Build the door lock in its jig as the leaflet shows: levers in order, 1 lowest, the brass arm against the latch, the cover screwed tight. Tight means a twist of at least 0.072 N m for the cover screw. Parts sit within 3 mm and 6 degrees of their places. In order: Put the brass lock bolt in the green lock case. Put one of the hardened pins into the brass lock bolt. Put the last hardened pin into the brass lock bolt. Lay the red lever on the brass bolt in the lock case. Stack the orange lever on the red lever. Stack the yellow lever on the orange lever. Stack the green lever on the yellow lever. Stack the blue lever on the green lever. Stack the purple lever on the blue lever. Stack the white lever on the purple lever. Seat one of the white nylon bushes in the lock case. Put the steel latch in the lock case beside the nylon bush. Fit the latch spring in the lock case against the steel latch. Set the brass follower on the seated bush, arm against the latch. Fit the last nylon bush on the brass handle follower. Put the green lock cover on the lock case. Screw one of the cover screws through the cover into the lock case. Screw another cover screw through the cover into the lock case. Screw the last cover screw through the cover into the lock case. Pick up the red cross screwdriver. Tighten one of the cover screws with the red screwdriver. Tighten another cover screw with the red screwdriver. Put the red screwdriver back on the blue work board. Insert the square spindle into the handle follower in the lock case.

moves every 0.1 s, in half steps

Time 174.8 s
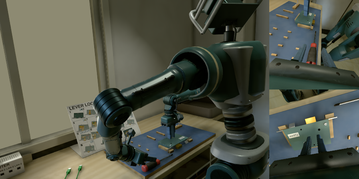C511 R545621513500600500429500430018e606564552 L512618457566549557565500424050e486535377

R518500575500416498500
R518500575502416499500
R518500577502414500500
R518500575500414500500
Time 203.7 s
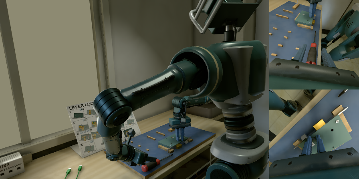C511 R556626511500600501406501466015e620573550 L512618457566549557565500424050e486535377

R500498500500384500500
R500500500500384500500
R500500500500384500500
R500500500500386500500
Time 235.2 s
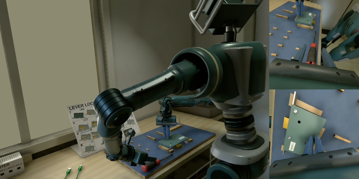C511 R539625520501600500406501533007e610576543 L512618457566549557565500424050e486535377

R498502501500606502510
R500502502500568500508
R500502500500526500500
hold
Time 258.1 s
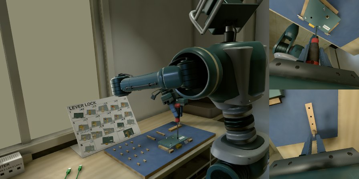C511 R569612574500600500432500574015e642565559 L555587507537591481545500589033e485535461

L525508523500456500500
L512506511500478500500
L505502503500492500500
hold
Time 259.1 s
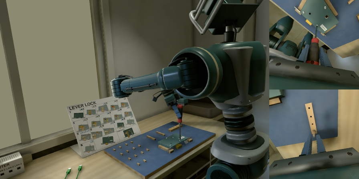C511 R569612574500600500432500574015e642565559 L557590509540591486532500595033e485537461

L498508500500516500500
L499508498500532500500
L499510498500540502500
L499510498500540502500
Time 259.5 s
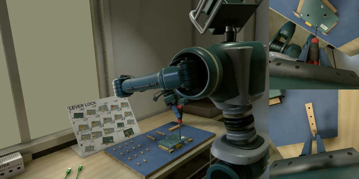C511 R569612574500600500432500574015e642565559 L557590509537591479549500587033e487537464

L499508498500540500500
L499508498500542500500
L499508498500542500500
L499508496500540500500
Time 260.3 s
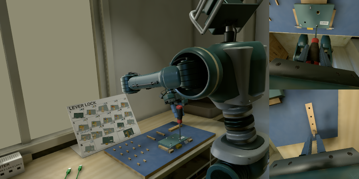C511 R569612574500600500432500574015e642565559 L557590509520591463587500549033e495535474

L499506498500540502500
L497508497500542500500
L496508499500542500500
L496508499500540500500
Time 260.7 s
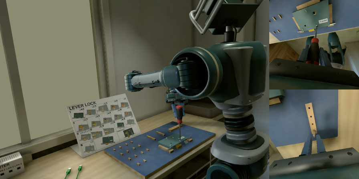C511 R569612574500600500432500574015e642565559 L556590508507591459598500518033e499534478

L496506499500532500500
L497506497500522500500
L500500500500496500500
hold
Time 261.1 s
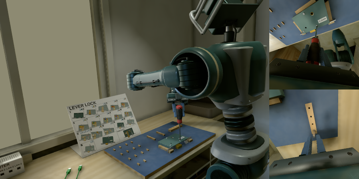C511 R569612574500600500432500574015e642565559 L556590508502591458600500506033e501533479

hold
hold
hold
L500488502500488500500
L495478503500474500500
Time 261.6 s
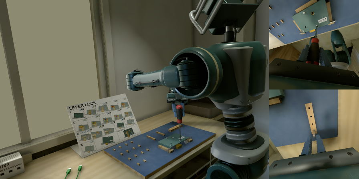C511 R569612574500600500432500574015e642565559 L556590509504591458599500511033e500533479

L483482510500454500500
L473492516500438500500
L461498523498424500500
L454500528498414500500
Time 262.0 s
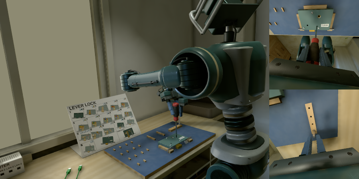C511 R569612574500600500432500574015e642565559 L552587511518591463589500545033e493533472

L451502529500410500500
L454502528500414500500
L463504524500432500500
L475506516500454502500
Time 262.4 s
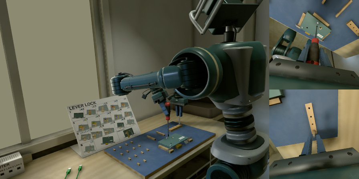C511 R569612574500600500432500574015e642565559 L541588517539591482541500591033e485534461

L487504509500478502500
L495502503
hold
L500500500500500500500
hold
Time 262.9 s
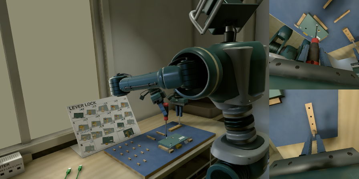C511 R569612574500600500432500574015e642565559 L540588519540591486532501595033e484534459

L500504498
L500508498
L502510499
L502508499500502500500
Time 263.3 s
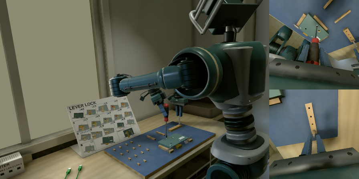C511 R569612574500600500432500574015e642565559 L540590518540591486532501595033e484535459

L500508498500516500500
L499508498500532500500
L499510498500540500500
L499510498500542500500
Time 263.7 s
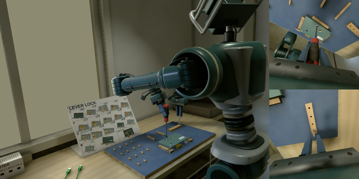C511 R569612574500600500432500574015e642565559 L540590518536591478552500585033e486535463

L499510498500540500500
L499508496500540500500
L499508496500540500500
L499508498500540500500
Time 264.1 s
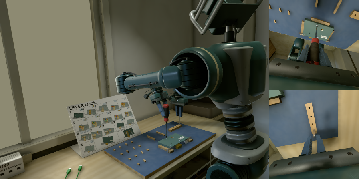C511 R569612574500600500432500574015e642565559 L540590518529591470572500569033e489534468

L499508498500542500500
L497508497500542500500
L497506497500540500500
L497506497500540500500
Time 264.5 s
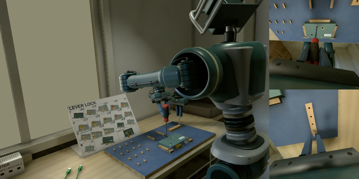C511 R569612574500600500432500574015e642565559 L539590517517591462591500542033e493533472

L497506497500542500500
L497506497500542500500
L497508497500542500500
L499508498500540500500
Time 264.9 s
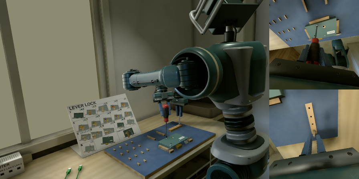C511 R569612574500600500432500574015e642565559 L539590517506591459599500515033e496532476

L499506498500532500500
L499506498500522500500
L500500500500500500500
hold
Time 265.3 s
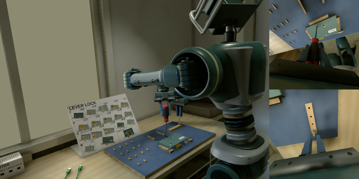C511 R569612574500600500432500574015e642565559 L539590517502591458600501505033e498531477

hold
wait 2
L500498500
L499484498e496482499
L494472492503502497500e484464490
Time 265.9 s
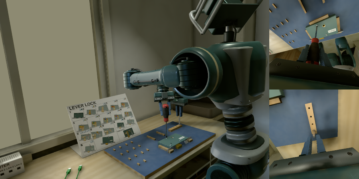C511 R569612574500600500432500574015e642565559 L539589517502591458600500507033e497530477

L481478470514508485500e452474455
L467494444524514471500e418496407
L456508421534520463500e403518362
L451520409541524459500e411544327
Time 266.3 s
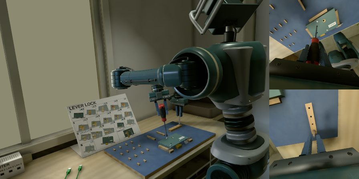C511 R569612574500600500432500574015e642565559 L533587507515595473598483496033e483528459

L449528407547528460500
L451536407550528463500
L457544409554526466500
L462550412557526469500
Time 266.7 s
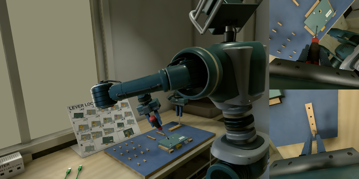C511 R569612574500600500432500574015e642565559 L523595487539592503587464466033e473536416

L469552420556524473500
L472550431555520479500
L478548441551516484500
L484546449549514487500
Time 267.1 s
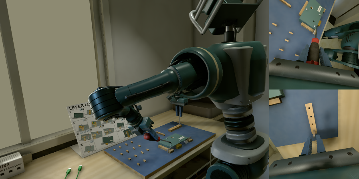C511 R569612574500600500432500574015e642565559 L517605472556577530574469440033e481535386

L487546453548512491500
L488546458547512493500
L490548458549510494500
L493550463551510494500e516532485
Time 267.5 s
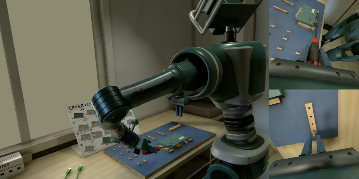C511 R569612574500600500432500574015e642565559 L515615463564559549567488427033e485534378

L497554472538506495500
L501558486519502499500
L501550496
L500536498
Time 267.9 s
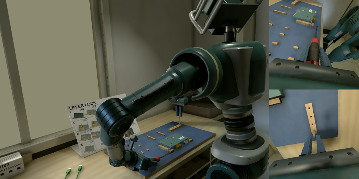C511 R569612574500600500432500574015e642565559 L514627459566549557566500424033e487543379

L500520498
hold
hold
R500500500500498500500 L502500500500502500512
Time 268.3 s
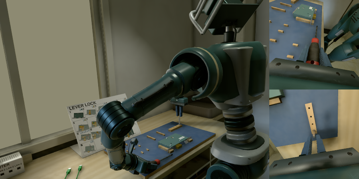C511 R569612574500600500432500574015e642565559 L514629459566549557566500424033e487545380

R500494500500486500500
R500488500500468500500 L500502500
R500488500500444500500
R500494500500422500500 L500498500
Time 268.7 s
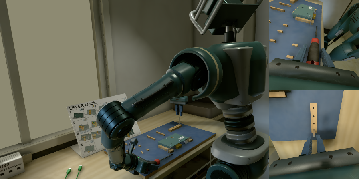C511 R569610574500600500421500562015e642563560 L515629459566549557565500424045e487545380

R500498500500412500500 L497480497
R500502500500410500500 L493462494
R500500500500408500500 L486450490
R500502500500408500500 L481444485
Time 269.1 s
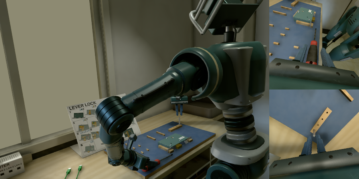C511 R569610574500600500400500494015e643559562 L513623458566549557565500424045e487540378

R500502500500410500500 L474440479
R500504500498416500500 L471440476
R500506500500436500500 L474450479
R500510500500458502500 L482464483
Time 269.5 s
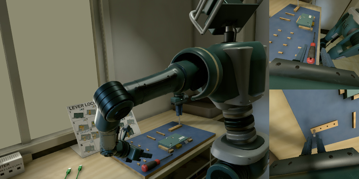C511 R569611574500600500420500440015e643557564 L508611453566549557565500424045e488529373

R500506500500478502500 L490480491
hold
L500500500
hold
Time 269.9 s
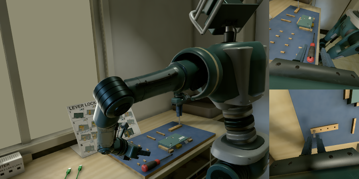C511 R569611574499600499427499432015e643557564 L506608452566549557565500424045e488527372

R500500500
hold
R500508500500504500500
R500524500500512498500
R500532500499514498500
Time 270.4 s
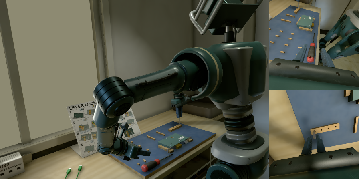C511 R569615574500600499423500436015e643558563 L506608452566549557565500424045e488527372

R500528500
R500518500500502500500
hold
hold
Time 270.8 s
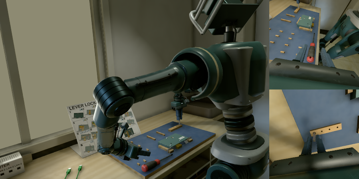C511 R569618574500600499422500438015e642559562 L506608452567549557565500424045e488527372

hold
R500500500500500500484
hold
hold
hold
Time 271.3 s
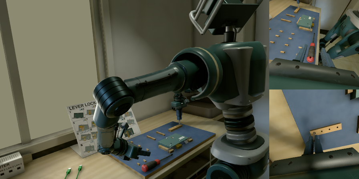C511 R569618574500600499422500438006e643559562 L506608452567549557565500424045e488527372

hold
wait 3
R500476500
R499452498500498500500
R490448481500484500500
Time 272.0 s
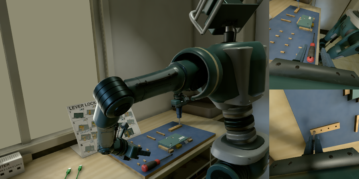C511 R569613574500600499422500438006e643557563 L506608452567549557565500424045e488527372

R484462459500464500500
R472482431500438500500
R463496410500420500500
R459504399500412500500
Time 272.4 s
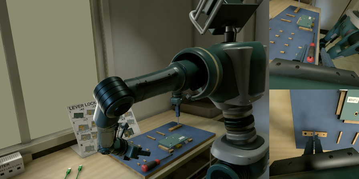C511 R563608561501600500453500412006e638557564 L506608452566549557565500424045e488527372

R457504399498410501500
R458506397498410501500
R459504399500412500500
R459504401500412500500
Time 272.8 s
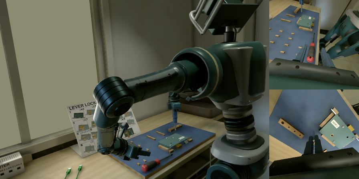C511 R555609539501600500517500402006e625559562 L506608452566549557565500424045e488527372

R462504406500416500500
R470504424500434502500
R480502448500454502500
R490500473498476500500
